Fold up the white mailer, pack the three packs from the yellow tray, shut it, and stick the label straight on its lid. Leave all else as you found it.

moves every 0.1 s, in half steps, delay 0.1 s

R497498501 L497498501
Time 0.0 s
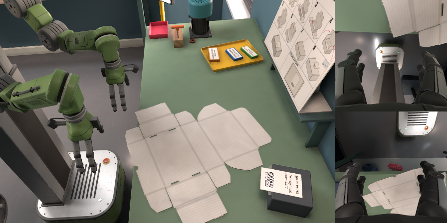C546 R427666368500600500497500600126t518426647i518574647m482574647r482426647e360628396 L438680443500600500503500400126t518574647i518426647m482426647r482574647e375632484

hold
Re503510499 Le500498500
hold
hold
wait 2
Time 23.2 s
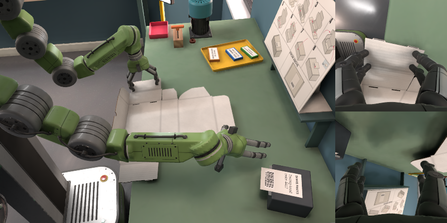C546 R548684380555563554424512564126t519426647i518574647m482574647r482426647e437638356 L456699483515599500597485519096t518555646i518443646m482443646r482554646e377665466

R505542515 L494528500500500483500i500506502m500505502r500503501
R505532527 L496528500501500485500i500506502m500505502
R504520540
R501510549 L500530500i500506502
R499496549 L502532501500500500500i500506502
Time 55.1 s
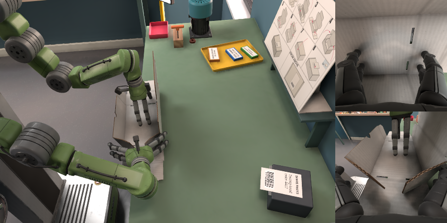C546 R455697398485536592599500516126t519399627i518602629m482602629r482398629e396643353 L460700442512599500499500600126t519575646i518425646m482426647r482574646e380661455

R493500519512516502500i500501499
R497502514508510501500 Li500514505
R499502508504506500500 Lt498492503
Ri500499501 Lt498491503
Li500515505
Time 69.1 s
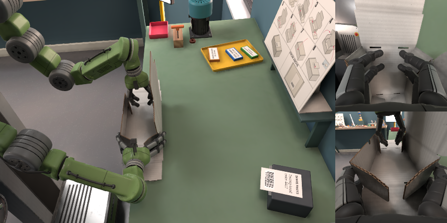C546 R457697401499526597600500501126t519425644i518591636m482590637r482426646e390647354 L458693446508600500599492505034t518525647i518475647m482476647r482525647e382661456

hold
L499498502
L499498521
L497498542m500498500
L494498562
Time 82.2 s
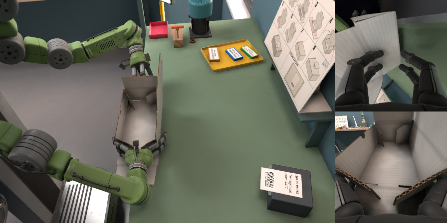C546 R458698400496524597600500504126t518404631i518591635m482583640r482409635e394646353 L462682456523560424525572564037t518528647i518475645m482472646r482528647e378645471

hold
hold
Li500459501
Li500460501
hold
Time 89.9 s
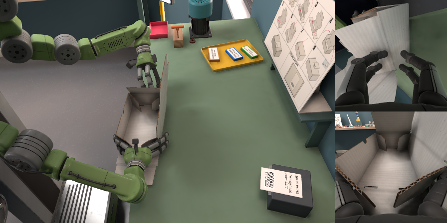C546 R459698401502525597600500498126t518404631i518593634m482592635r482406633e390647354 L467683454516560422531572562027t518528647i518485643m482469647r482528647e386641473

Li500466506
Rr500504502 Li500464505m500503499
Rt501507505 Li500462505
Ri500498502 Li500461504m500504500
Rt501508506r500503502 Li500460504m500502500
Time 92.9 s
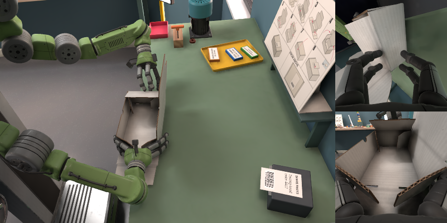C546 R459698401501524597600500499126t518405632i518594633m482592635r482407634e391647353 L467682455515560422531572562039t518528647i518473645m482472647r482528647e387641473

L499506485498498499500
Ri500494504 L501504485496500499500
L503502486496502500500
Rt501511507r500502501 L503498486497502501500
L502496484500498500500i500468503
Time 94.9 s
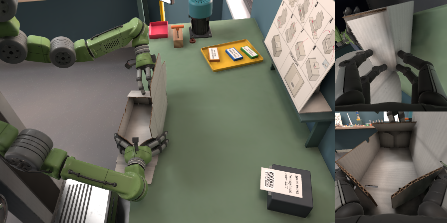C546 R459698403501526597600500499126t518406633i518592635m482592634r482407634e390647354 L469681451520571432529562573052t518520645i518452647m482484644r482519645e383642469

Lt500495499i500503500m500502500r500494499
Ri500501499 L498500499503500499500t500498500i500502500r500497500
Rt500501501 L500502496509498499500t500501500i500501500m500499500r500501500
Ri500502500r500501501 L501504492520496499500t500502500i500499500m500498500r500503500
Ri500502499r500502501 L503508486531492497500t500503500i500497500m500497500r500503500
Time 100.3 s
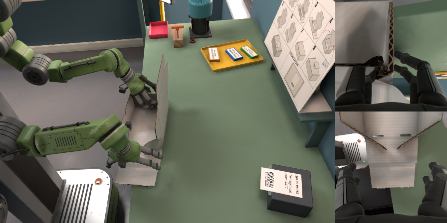C546 R456692371506598516600495492126t519421644i518585641m482581642r482418642e376638361 L470697450558581491515500599016t518514644i518481644m482489643r482511643e357654459

R509500499467494498500t500508503i500485506m500488504r500513505 L497524501t500500499i500499500m500505498r500496498
R503500499485498499500t500507501i500486503m500488502r500513502 Lt500498498i500503499m500507497r500494497
R496500500509502499500i500490501m500489500r500511500 L498498499t500499499i500502500
R496500500513502501500t500503500i500489500m500488500r500511500 Lt500494499i500508499m500511497r500489497
Rt500504500i500488500m500488500r500512500 L500498500
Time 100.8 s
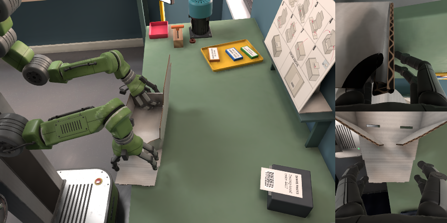C546 R457692370507600507600494494117t519431647i518564646m482562646r482438647e376638362 L471698449558581491515500599013t518512642i518483643m482490643r482511643e357654459

Rt500508500i500488500m500488500r500512500 L499498502501500498500i500505499
R497498501t500510500i500488500m500488500r500512500 L497500501m500512495
Rt500510500i500487500m500488500r500512500 Lt500497499i500502499m500515493r500488495
R500498500497500501500t500509500i500487500m500488500r500512500 L498504499t500501501i500496502m500509497r500494498
R503498499492498499500t500509500i500488500m500488500r500512500 L497510501
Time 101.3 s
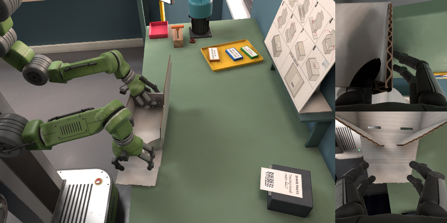C546 R457692370506600506600494494083t519445647i518545646m482543647r482456647e377638362 L471698450559580491515500599008t518510643i518486642m482490644r482510644e357655459

R503500499490498498500t500510500i500488500m500488500r500512500 L495518502i500497501
R502500501490498498500t500510500i500488500m500488500r500512500 L495528502t500498499i500501500m500511496r500492497
Rt500510500i500494500m500495500r500505500 L495534502t500497498i500502499r500490496
Rt500510500i500495500m500495500r500505500 L495538502i500503500m500512496r500489496
Rt500512500i500496500 L495534502t500497499
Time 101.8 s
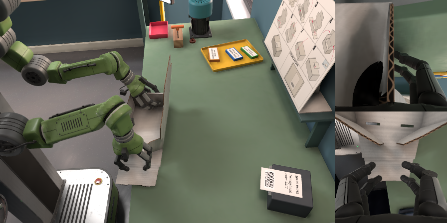C546 R457692370508600500600493496054t519461647i518531647m482530647r482469647e377638363 L471698449561579491515500599009t518510643i518485641m482490644r482511643e357655459

Rt500504500i500499500m500499500r500501500 L495524502i500502501
Rt500504499i500492499m500493499r500508499 L494514504
Rt500503500i500499500m500499500r500501500 L492504503502498505500m500511495
Rt500503499i500497499m500497499r500503499 L488500504501494503500
Rt500508499i500492498m500492498r500508498 L483500504501492503500m500512495r500490496
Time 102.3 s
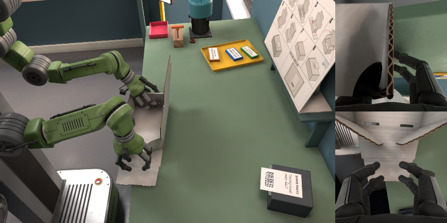C546 R458692370507600500600493496041t519469646i518526646m482526646r482474646e377639363 L470698450559580492513500599007t518510643i518486642m482490644r482510644e356655459

Rt500503500i500502500m500502500r500498500 L481500504501490503500
Ri500504501 L482500502500490500500
L487500501500490500500
Rm500503501 L491500501500492500500
Rt500499500 L493500502t500499500i500499501m500510496r500492497
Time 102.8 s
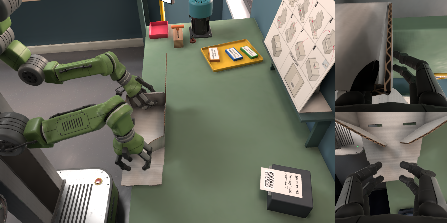C546 R458692370507600500600493496039t519473646i518527646m482527646r482473646e377638363 L467698451559580497505500600007t518510643i518486642m482490644r482510644e353654460

Lt500501500i500497501m500508497r500494498
Lt500499499i500499500m500510496r500492497
Lt500498499i500502499m500512495r500490496
Lt500497499i500503499
Lt500499500i500501500m500506498r500495498
Lt500501500i500499500m500500501r500500501
Lt500502500i500497501m500499500r500501500
Lt500502500i500497501m500498500r500502500
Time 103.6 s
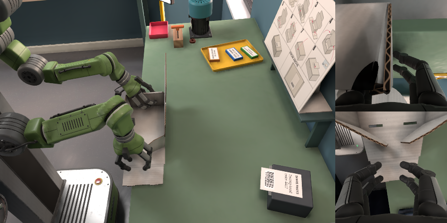C546 R458692370507600500600493496040t519472646i518528646m482528647r482472646e377638363 L466698451560580498504500600009t518510643i518485643m482489645r482511645e352654460

Lt500502500
L500500500i500499500
hold
Li500498501
Li500498501
L498496499
L498492499
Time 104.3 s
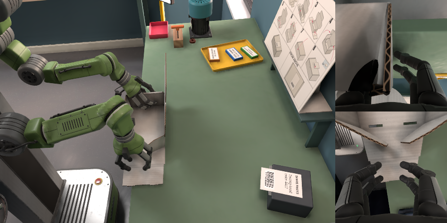C546 R458692370507600500600493496040t519472646i518528646m482528647r482472646e377638363 L466698451559581498504500600013t518513643i518484643m482487645r482513644e352654460

L500490500
L500488500i500502500
L498488499t500503502i500500501m500496501r500504501
L497490501t500504502
L497492501t500505502i500498502m500495501r500505501
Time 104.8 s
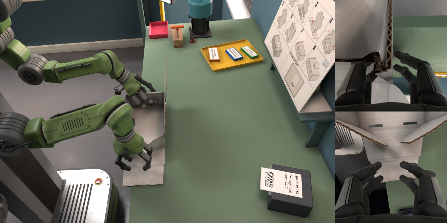C546 R458692370507600500600493496040t519472646i518528646m482528647r482472646e377638363 L466695451559580498504500600016t518515645i518483644m482484646r482515645e353654460

Lt500504501i500498502m500496501r500504501
Lt500503501i500498502r500503501
Lr500502501
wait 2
L498498499500498500500t500496500i500505500m500504500r500496500
L498498499500496500500
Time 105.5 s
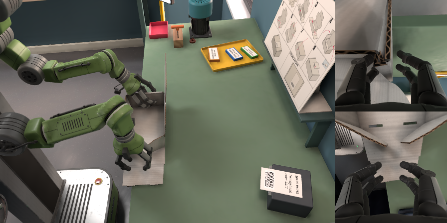C546 R458692370507600500600493496040t519472646i518528646m482528647r482472646e377638363 L466695451559580498504500600021t518518646i518481647m482481646r482519646e353654460

L497498497500494500500t500496500i500505500m500505500r500496500
L497498497500494500500t500496500i500505500m500505500r500496500
L496498499500496500500t500496500i500505500m500505500r500496500
L498498499500496500500t500496500i500505500m500505500r500496500
Lt500496500i500506500m500505500r500496500
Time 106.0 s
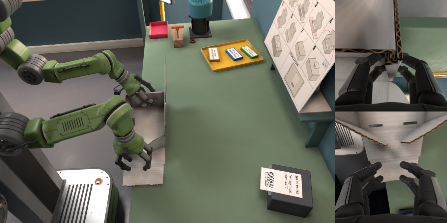C546 R458692370507600500600493496040t519472646i518528646m482528647r482472646e377638363 L466695450559581501499500600008t518512646i518488647m482488647r482513647e353654460

L498502499t500499500i500502499m500501500r500499500
L497508501t500493497i500511495m500511495r500489496
L497514501t500486493i500521489m500521489r500480490
L497522501t500481490i500527485m500526485r500474485
L497530501r500475486
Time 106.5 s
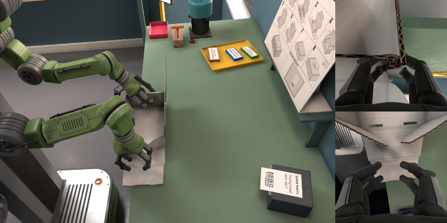C546 R458692370507600500600493496040t519472646i518528646m482528647r482472646e377638363 L466695450560580501499500600003t518510646i518491646m482491646r482510645e353654460

R500500500 L496540500i500525486r500476487
L496548500t501483491i500526486
L497554501
R506502502499500502500 L497558503
hold
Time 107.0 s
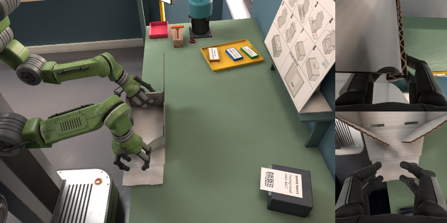C546 R457692370507600500600493496040t519472646i518528646m482528647r482472646e377638363 L466696450562578501499500600003t518511645i518492645m482491645r482510645e353654460

L495552502
L495542502
R506502500 L495530502
L495524502
L495518502
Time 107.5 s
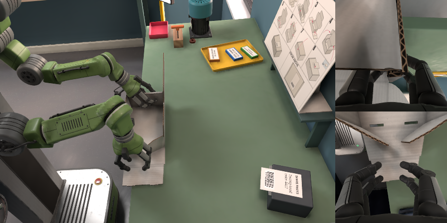C546 R458692370507600500600493496040t519472646i518528646m482528647r482472646e378638363 L466696450561579501499500600003t518511645i518492645m482491645r482511645e353654460

hold
hold
R503500508500498500500
R507500515500496500500
R513500527500496500500 L495518502
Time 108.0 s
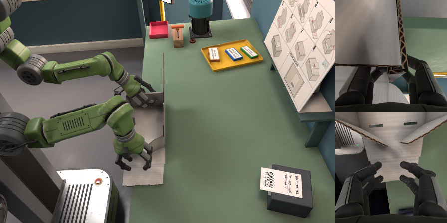C546 R459692371507600500600493498040t519472646i518528646m482528647r482472646e378638363 L466696450560580501499500600003t518511645i518492645m482491645r482511645e353654460

R516502536500494500500
R513502544 L495516502
R509500550500496500500
R504500553
R498502555
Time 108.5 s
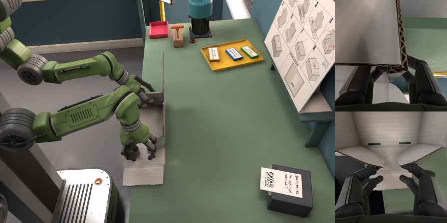C546 R461692383506600500600494501040t519472646i518528646m482528647r482472646e383637367 L466696450560580501499500600003t518511645i518492645m482491645r482511645e353654460

R498500557 L495514502
R500500558
R500500558
R500500558
R499500553 L495512502
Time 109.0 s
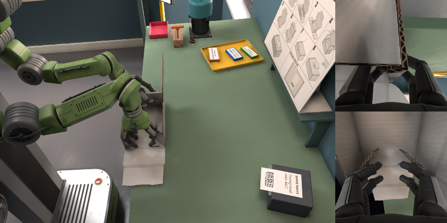C546 R461693397506600500600494501040t519472646i518528646m482528647r482472646e385636372 L466696450560580501499500600003t518511645i518492645m482491645r482511645e353654460

R498500544
R498502529
R499502515t499500501
R501500498 L495510502
R499498485i500501501
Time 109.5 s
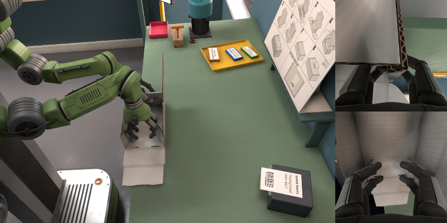C546 R461693404506600500600494501039t518472647i518528646m482528647r482472646e386635374 L466695450560580501499500600003t518511645i518491645m482491645r482511645e353654460

R498496461
R497494439
R498492426501498498500t501499499 L493508502
R496490419504492500500
R487488416511474498500e471518463 L491508501e498498499
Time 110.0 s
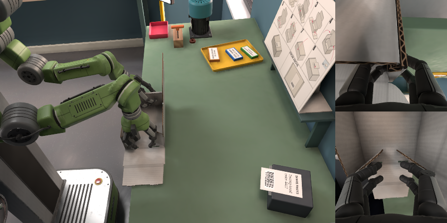C546 R461691388507600502600493503041t518472647i518528647m482528647r482472646e382636368 L466695450560580501499500600003t518511645i518491645m482491645r482511645e353654460

R479488415521454495500i500500499 L487508501e491500501
R472488415530438494500 L480508501501502503500
R469486418535430492500 L480508501
R466494421535428487500 L485508501
R466506427530432483500 L487508501
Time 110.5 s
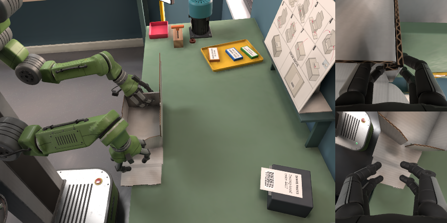C546 R454688367505595532583478551041t519471646i518528646m482528647r482472646e376640358 L463695450560580500499500600003t519511645i518491645m482491645r482511645e350653460

R463522435526440476500 L489508500499502502500
R460534442525448469500
R456540447526450465500
R457542450524452464500
R460544448524452464500
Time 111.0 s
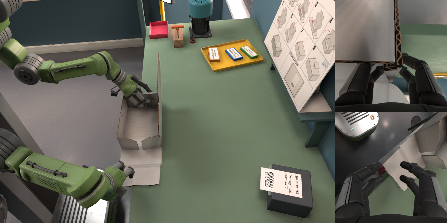C546 R444696352508582557540445573041t519471646i518528646m482528647r482472646e371646352 L463695450560580500500500600003t519511645i518491646m482491645r482511645e349653460

R463542452522456465500
R469532463517466472500
R478520474512476481500
R490508488505486491500
R497502497
